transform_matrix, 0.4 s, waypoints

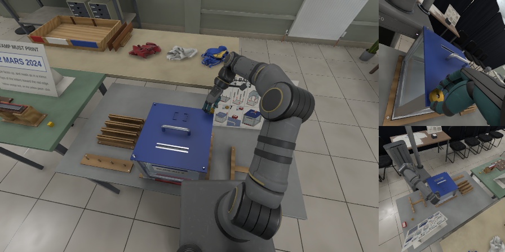R 474 59 263, 0 0 -100, -64 77 0, 20, tips 12 22 104, 18 55 105, 3 54 105. Base. Head 0 56. Camera 11 158 819, 56 0 -83, 0 -100 0
matrix: -0.769 -0.639 -0.001 0.474 -0.639 0.769 -0.003 0.059 0.003 -0.002 -1.000 0.263; gripper: 0.020; thumb: 0.012 0.022 0.104; index: 0.018 0.055 0.105; middle: 0.003 0.054 0.105
base: 0.000 0.000 0.000
head: -0.001 0.978

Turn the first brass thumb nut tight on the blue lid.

matrix: -0.962 0.273 -0.005 0.474 0.273 0.962 -0.003 0.059 0.004 -0.004 -1.000 0.263; gripper: 0.006; thumb: 0.016 0.049 0.094; index: 0.017 0.038 0.099; middle: 0.004 0.048 0.103
base: 0.000 0.000 0.001
